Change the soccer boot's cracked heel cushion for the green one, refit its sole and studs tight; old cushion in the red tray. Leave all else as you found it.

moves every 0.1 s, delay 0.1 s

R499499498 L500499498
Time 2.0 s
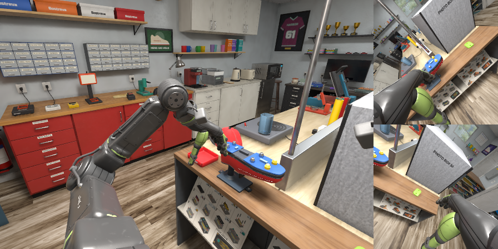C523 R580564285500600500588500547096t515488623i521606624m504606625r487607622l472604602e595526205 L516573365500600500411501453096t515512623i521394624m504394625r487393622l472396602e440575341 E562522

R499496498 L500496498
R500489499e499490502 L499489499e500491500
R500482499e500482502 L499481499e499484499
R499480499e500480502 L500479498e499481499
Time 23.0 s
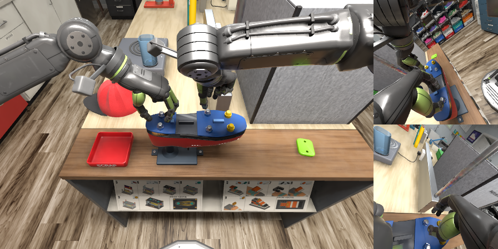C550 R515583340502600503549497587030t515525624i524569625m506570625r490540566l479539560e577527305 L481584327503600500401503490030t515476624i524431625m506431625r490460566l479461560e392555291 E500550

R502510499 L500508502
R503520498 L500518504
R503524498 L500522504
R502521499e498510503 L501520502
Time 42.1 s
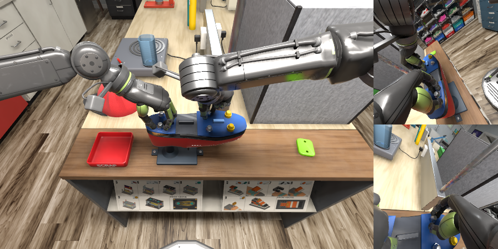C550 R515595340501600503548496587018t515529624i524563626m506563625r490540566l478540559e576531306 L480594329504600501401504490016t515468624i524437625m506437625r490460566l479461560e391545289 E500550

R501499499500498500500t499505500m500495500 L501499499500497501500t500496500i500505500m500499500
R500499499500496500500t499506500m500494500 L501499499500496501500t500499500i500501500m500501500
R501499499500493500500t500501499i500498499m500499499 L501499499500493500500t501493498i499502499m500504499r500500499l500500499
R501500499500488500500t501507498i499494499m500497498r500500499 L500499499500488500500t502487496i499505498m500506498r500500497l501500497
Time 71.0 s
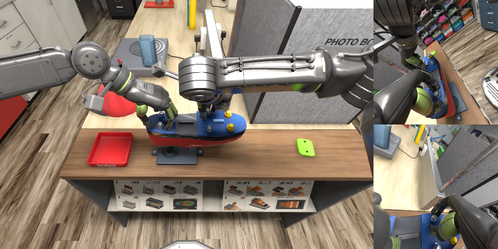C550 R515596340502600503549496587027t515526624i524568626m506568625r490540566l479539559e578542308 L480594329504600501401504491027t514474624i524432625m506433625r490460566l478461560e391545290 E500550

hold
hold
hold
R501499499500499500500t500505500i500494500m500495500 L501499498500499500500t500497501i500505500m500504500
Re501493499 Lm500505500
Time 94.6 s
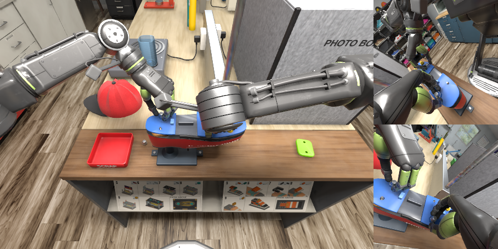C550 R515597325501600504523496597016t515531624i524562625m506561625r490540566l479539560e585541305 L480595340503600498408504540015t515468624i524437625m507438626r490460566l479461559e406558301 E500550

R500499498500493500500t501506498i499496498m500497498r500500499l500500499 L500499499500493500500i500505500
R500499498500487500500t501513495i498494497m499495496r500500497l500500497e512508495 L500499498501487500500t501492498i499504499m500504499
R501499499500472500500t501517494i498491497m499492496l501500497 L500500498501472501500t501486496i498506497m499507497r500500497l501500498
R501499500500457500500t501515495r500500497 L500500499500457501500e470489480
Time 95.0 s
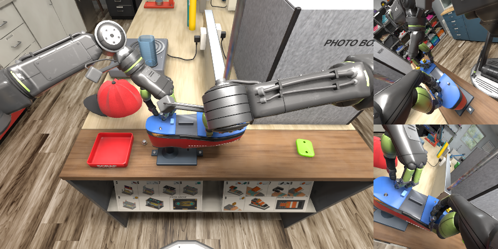C550 R515597325500600503512497599013t516533624i524562625m506559625r490540565l479539559e589542303 L480595340503600499404504529014t515468625i524441626m507438626r490460566l479461559e403557299 E500550

R501498500500453500500i499490497m500494498r500500497l501501497 L500500499500454500500t501487496i499507497r500500497l501500497
R501498500500457501500 L500499499500457499500t501486495i499508497m500507497r500500497l501500497
R500499500500460501500r500500497l500500498e526500479 L500499499500459500500r500500497
R500499499500461500500t500514495r500500497l500500498 L501500499500461500500t501487496r500500497l500500498
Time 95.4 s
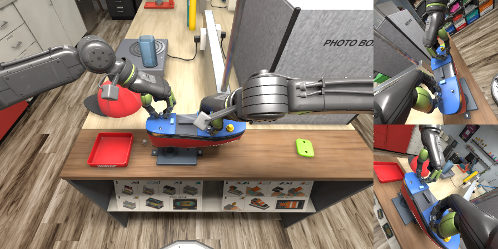C550 R516596325499600503450497587011t516534624i524562626m506558625r490540561l479540555e605544293 L480595340503600501406503466011t515466624i524441625m506439625r490460562l479461556e393552292 E500550

R500499499500462500500 L501500499500462500500t502485495i498509497m500508497r500500497l500500498e502484501
R500499500500463501500r500501497l500501498 L500500499500463500500t502483495l500500498
R500499500500463501500 L500500499500463501500r500499497l500499498
R500499500500462500500e493518508 L501500500500462501500
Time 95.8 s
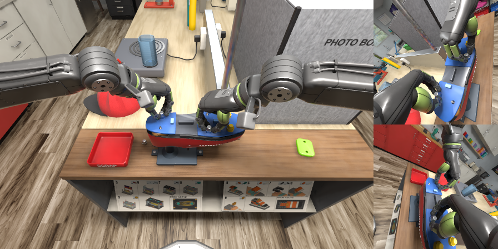C550 R515596326497600502411497546011t515534623i524562626m506559625r490540558l479540553e610544289 L480594340502600503439504421010t515466624i525441625m506439625r490460559l479461553e393546292 E500550

R499499500500461500500t501513496r499501499l500501499 L501500500500461500500l500499499
R499500499500458500500t501511497e479532517 L501501501500457500500
R499500499500451499500t500508498i498492498m500496498r500501499l500501499 L500501501499450501500r499499499l500499499
R500500499500454500500r500502499 L500500500500454501500
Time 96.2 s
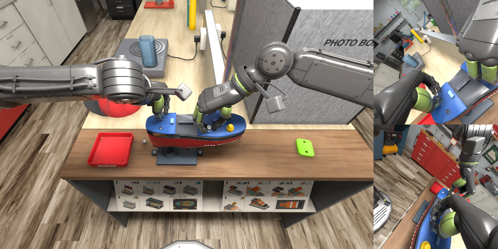C550 R515596326496600500401496490011t515534624i524561625m506558625r490541557l478541551e605554294 L481595340501600504493504400010t515466624i525441625m506439625r491459557l479460552e403545299 E500550

R500500499500474500500t501509497 L500500500500474501500
R500500499500492500500t501511497i499492497m500495498 L500500499500491501500t502482494i498507498r500498499l500499500
Rt501513496i499491497
Rt502515495i499490496m500494497
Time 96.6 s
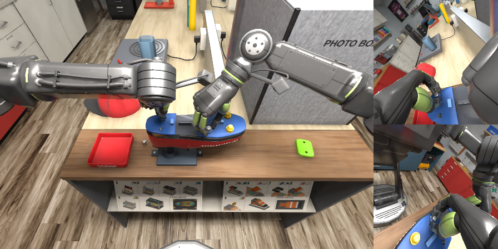C550 R515597326496600498414496449012t515533624i524561626m506559625r490543556l478542551e596558300 L481595340499600504535504406010t514466625i524442625m506440625r490458556l478459551e414545305 E500550

Rt501509497i499494498m500496498 L499501500t502489497i499504499m500504498
Rt500501500i499499500m500499500 L499501500499501500500t500498500i500501500m500501500r500501500e499498499
R501499498500504499500t500498500i499502500m500502500 L499501500499503500500t500502500i500498500m500498500
R501498498500509499500t500496500i500504500m500504500 L499499499499509500500t500503500i500496500m500496500
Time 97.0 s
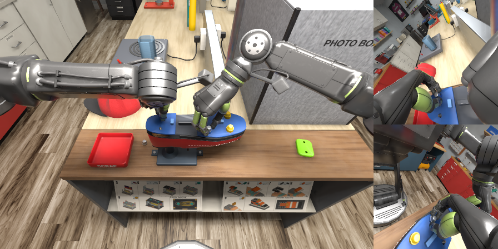C550 R515596326496600498414496449012t514533624i524561625m506559625r490543556l478542551e596558300 L481594340499600504534504406012t514467625i524442625m506440625r490457556l478458551e414544305 E500550

R501497499501519500500t501496500i500505500m500504500e514494491 L499498499499519500500t500505499i500493500m500493500r500501502l500501501
R501496499501535500500i500503500 L499497498499534500500t501505499i500493500r500503503l500502503
R501496498501546500500t500499500e530484478 L499496497500546500500t501503499i500496500m500498500r500501506l501502505
R500497497500546500500t500499500m500502500r500498503l500499503e523481482 L499497497500547499500t501501500r500501504l501502504
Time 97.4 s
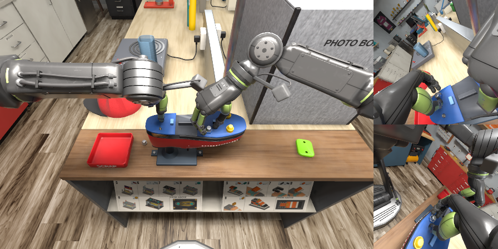C551 R515596326497600499403497478021t515529624i524566626m506563625r490543556l478542551e602556295 L481594340499600503506503400023t514472624i524435625m506433625r490459558l478459552e406544300 E500550

R499497498500542501500m500502500 L499498498500543499500t500499500l501501504e471498479
R500499499500540501500m500502500r500497504 L498499500500540499500r500500502l500500504
R500499499500539501500r500499505l501498503e502485497 L499498501500539498500r500500502
R500500498500538500500l501498503 L500499500500537498500r500500502
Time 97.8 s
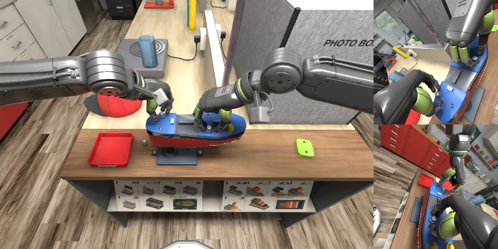C550 R516595326497600501409497541023t514528624i523566626m506565625r490541559l478541554e610549289 L480594340501600503443503418024t515473624i524434625m506433625r490460562l479461558e394544292 E500550

R500500498500538500500r500500504l501499503 L499500500500537499500r500500502l501500501
R499499499500539500500 L499500500501538499500r500500502
R499500499500540500500r500500502l500500502 L500499500501539499500r500500502
R499500499500540500500r500500502l500500502 L500500499501541500500e519539514
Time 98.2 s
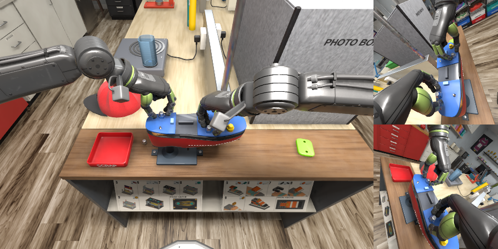C550 R516595325498600503439497579023t514528624i523566626m506566625r490540564l479539557e607546292 L480594340503600501411503454024t515473624i524434625m506434625r490460564l479461560e392548291 E500550

R499501498500546500500 L500500499500546500500e531543520
R499501498500552500500l500500501e448496530 L499502499500551500500
R499501498500538500500e459493520 L501500499500539499500
R500500498500517499500e480490508 L501499499500518500500
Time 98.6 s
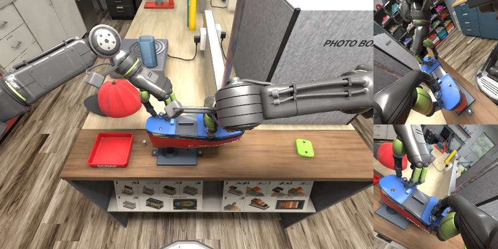C550 R515597325499600503510497599023t514528624i523566626m506566625r490540566l479539559e590545303 L480595340503600499404504527024t515473624i524434625m506434625r490460566l479461560e404561299 E500550

R501499498500505499500
Rm500501500
hold
hold
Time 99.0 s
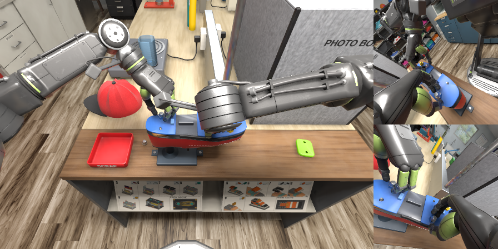C550 R515596325501600504525496597023t514528624i523566626m506566625r490540566l478539559e585542305 L480595340503600498409504542024t515473624i524434625m506434625r490460566l479461560e408561301 E500550

hold
hold
hold
L501499498
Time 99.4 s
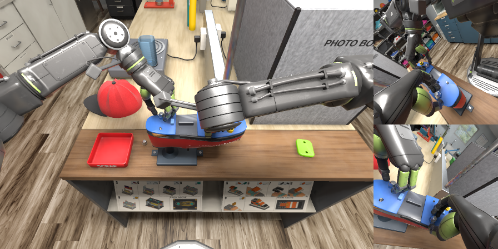C550 R515596325501600504525496597023t514528624i523566626m506566625r490540566l478539559e585542305 L480595340503600498409504541024t515473624i524434625m506434625r490460566l479461560e408561301 E500550

L501500499
hold
hold
hold
Rt501504500i500495500m500495500 Lt500496500i499505500m500505500
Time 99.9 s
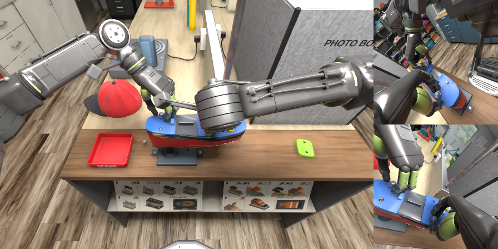C550 R515596325501600504525496597023t514528624i523566626m506566625r490540566l478539559e585542305 L480595340503600498409504541024t515473624i524434625m506434625r490460566l479461560e408561301 E500550

R501500499500499500500 L500498498500499500500
R501500499500498500500i500494500m500495500 Lt500496500i500505500m500505500
R500499498500498500500t500503501i500494500m500495500 L499499499501498500500t500497500i500505500m500505500
R500499498500497500500t500498500i500499499m500495500 L499499499501497500500t500497500i500505500m499500500
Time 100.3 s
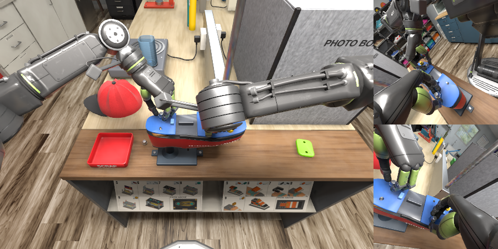C550 R515597325501600504523496597015t515531624i524562626m506561625r490540566l478539559e585542305 L480595340503600498409504540016t515469624i524439626m506438625r490460566l479461560e407561301 E500550

R500499498500496500500i500500499m500495500 L499499499500496500500t500498499i499502499m500502499
R500500498500493500500t500505499i499494499m500499499 L500499499500493500500t501492498i499504498m500505498r500500498l500500498
R500499498500487500500t501512497i499490498m500496497r500500498l501501498 L500499499500487500500t502487496i498507497m500508497r500500497l500500497
R500499499500472500500t501518495i498488497m500494496r500500497e530498485 L499499499500472500500t501489497i499506498l501500497
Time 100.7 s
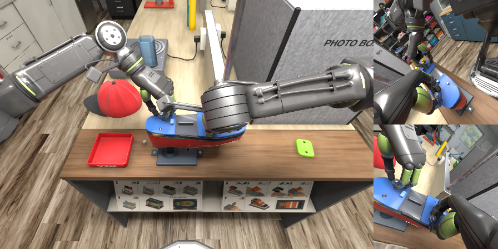C550 R515597325501600504515496599013t515532624i524561626m506559625r490540566l478539559e587542304 L480595340503600499405503532013t515468624i524440625m506439625r490460565l479461559e405561300 E500550

R500499499500457500500i498488496m500493497r500500497l501501497 L500499498500457500500i499506498r500500497l501499497
R500499499500452500500t502515495r500500497 L500499498500453500500t501489496i499508497r500500497
R500499499500455500500r500500497l500500498e536500474 L500499498500455500500t501487495m500508496l500500498
R500500499500457501500t503515495i498488496r500500497l500500498 L500500499500457500500r500500497l500500498
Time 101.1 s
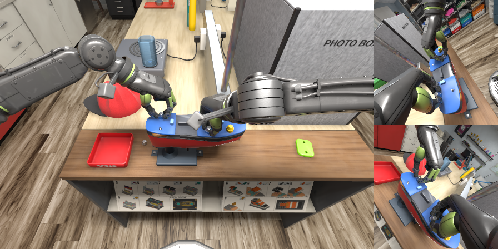C550 R515597325499600503456497590011t514534624i524561626m507558625r490540562l479540556e602543296 L480595340503600501404503473011t515466624i524441625m506439625r490460561l479460555e395560293 E500550

R500500499500460501500m499493497r500500497l500500498e517496484 L500499499500460500500l500500498
R500500499499463500500r500500497l500501498 L501499499500463500500t501487496r500499497l500499498e502499502
R500499499500464500500i497487496l500501498 L501499499500464500500
R500499499500463501500e500516502 L501500499500463500500
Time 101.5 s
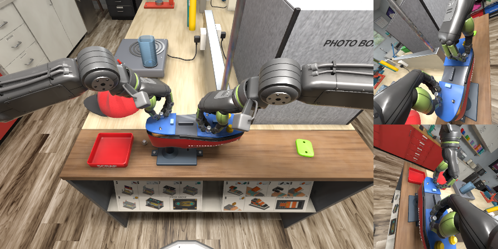C550 R515597326498600502414497551010t514534624i525561626m506558625r490540559l479541553e609541289 L480595340502600503435503424011t515466623i524441625m507440625r491460558l479460553e392557291 E500550

R500500499500463500500r500501498l500501498e494528508 L501500499500463501500m499507497r499499499l500499498
R500500499500463500500t503510497i498490496m500497498e487537512 L501499499500463501500
R500500499500458499500t503513496i497488496m500496498e479539517 L500499500500459500500
R500500499500450499500t503515496m500495498r499502499 L501500500500450500500i498507498r500499499e542496525
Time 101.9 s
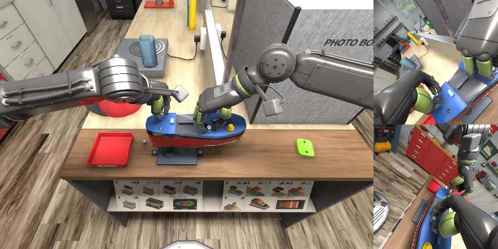C550 R515596326496600500400496498011t515534624i525561626m506558625r490541557l478542551e607551292 L481595340500600504485504401011t515467623i524441625m506440625r490459557l478459551e400557297 E500550

R500500498499454500500t503515495i497487495 L501500500500454501500e543488523
R500500498499474500500 L500499499500475501500
L500499499500492501500
hold
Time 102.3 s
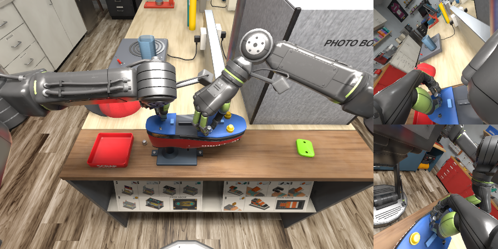C551 R515596325496600497414495450010t515534624i524561626m506558625r490542556l478542551e596558299 L481595339499600504534504406011t515467624i524442625m506440624r490458556l478458551e414554305 E500550

hold
R501500498501501499500t502509497i499493498m500497499 L499500499500501500500t501492498i499504499m500503499e497497499
R501500498501503499500t500501500i500499500m500499500 L499500499500503500500t500499500i500501500m500501500e497492499
R501499498500508500500t500498500i500502500m500502500 L499498499500507500500t500502500i500498500m500498500
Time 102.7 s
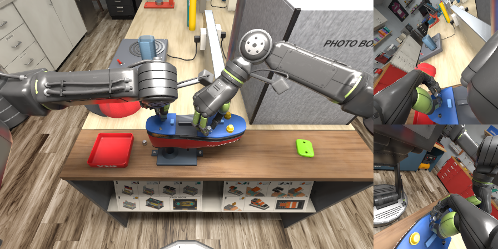C550 R515597325497600498414496450011t514533624i524560626m506558625r490542556l478542551e596558299 L481595340499600504534504406012t515468624i524441625m506440625r490458556l478458551e415554305 E500550

R502498498500515500500t500496500i500504500m500504500 L499497498500514500500t500503500i500496500m500496500
R502497499501530499500t501494500i500507500m500507500r500499502l500499501 L500496499499530499500t500503500m500496500
R501497499501545499500t501495500i500505499m500507499r500499504l501498503e529484479 L499497498499544499500t500502500e460499478
R500496498501548500500t501498500i500502499l501498506 L498497498500547499500i500497500m500498500r500502503l500501501
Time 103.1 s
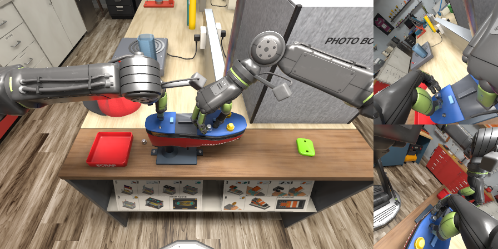C551 R515595325497600499402497481022t514528624i524566626m506564625r490542557l478541552e601557296 L481593340500600503502503400019t515471624i524437625m506436625r490458556l478458551e408550302 E500550

R500496498501543501500m501502500r500499506l500500504 L499497498501544499500t500501500i500497500m500498500r500502506l500502505
R500499498500540501500l500500502 L499499499501541499500r500501505l500501504
R500499499500539501500m500499501r500499505l500500502e505484495 L499499500500540499500r500500503l500500504
R500500499500539500500r500500502 L499500500500539499500i500499500r500500502l501501504
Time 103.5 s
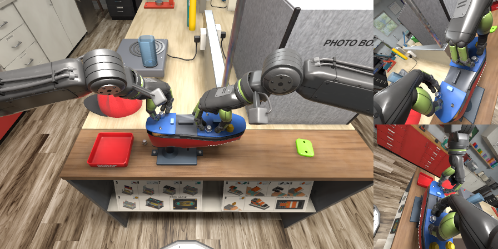C550 R516595325497600501410497543025t515527624i524567625m507567625r490540563l478540556e610551289 L480594340501600503441503419022t515472624i524435625m506434625r490460561l478460555e394552293 E500550

R500500498500539500500r500500502 L499500500500539498500r500500502l501501504
R499500498500540500500l501500501 L499500500500540499500r500500502
R499500498500542500500 L499500500501541499500r500500502
R499500499500543500500l500500501e468496525 L500500500501543499500r500500502e521527514
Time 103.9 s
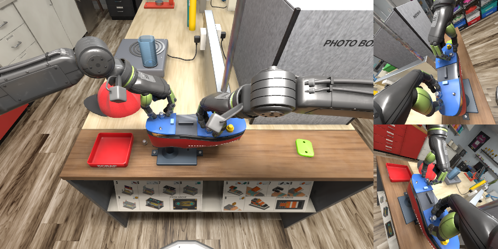C550 R516596325498600503449497586025t515527624i524567625m506566625r490540566l479540558e607548292 L480594340503600501406503465023t515472624i524434625m506434625r490460564l479461559e393554291 E500550

R499501499500548500500 L500500500500548500500r500500502e533531520
R499501499500553500500l500499501e448493530 L500501499500552500500
R499500498501539500500e458492521 L501500499500539499500
R500500498500518499500e480491509 L501499498501518500500e516501509
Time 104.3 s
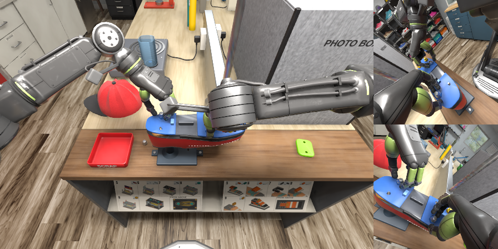C550 R515597325500600504517496598024t515527624i524567625m506565625r490540566l478539559e590546303 L480595340504600498406504534023t515472624i524434625m506434625r490460566l479461559e405564299 E500550

hold
hold
L500498499500500500500
hold
